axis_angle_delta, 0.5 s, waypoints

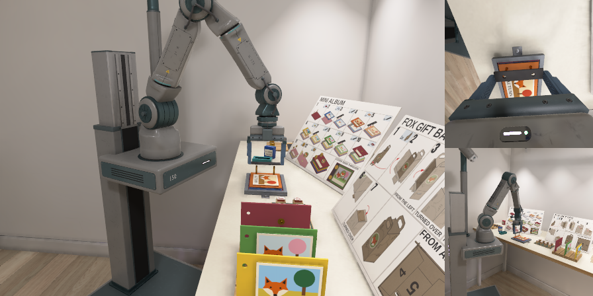R 422 124 70, 3 -8 -100, 91 42 -1, 99. Base. Camera 791 -773 370, -50 83 -26, 86 52 0

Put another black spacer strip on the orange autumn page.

position: 0.1 -0.2 -1.2; rotation: -0.67 -0.19 -0.72 0.1; gripper: 9.0
base: 0.0 0.0 0.0
